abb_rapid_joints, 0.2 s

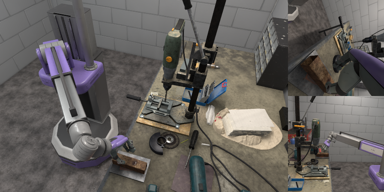R joints -47 95 289 48 -100 -140, 463 650 946, -2 53 -85, -100 -3 0, 44, tips 17 12 122, 22 71 123, 4 72 123, -12 64 119, -27 64 108. Torso joints 560. Camera 840 853 1718, -67 -23 -70, -34 94 2
MoveAbsJ [-46.6,94.8,289.0,47.7,-100.4,-139.5], vmax, fine, tool0;
g_MoveTo 44.3;
Set_thumb [17.2,12.0,122.1];
Set_index [21.6,71.1,123.3];
Set_middle [4.2,71.6,123.1];
Set_ring [-12.1,64.1,119.3];
Set_little [-27.3,63.8,108.1];
Set_torso [560.3];

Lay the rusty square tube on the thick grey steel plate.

MoveAbsJ [-45.9,98.0,273.4,48.2,-103.2,-137.6], vmax, fine, tool0;
g_MoveTo 58.3;
Set_thumb [15.3,8.0,122.1];
Set_index [21.6,83.1,123.3];
Set_middle [4.2,82.6,123.1];
Set_ring [-12.1,82.1,119.3];
Set_little [-27.3,77.8,107.1];
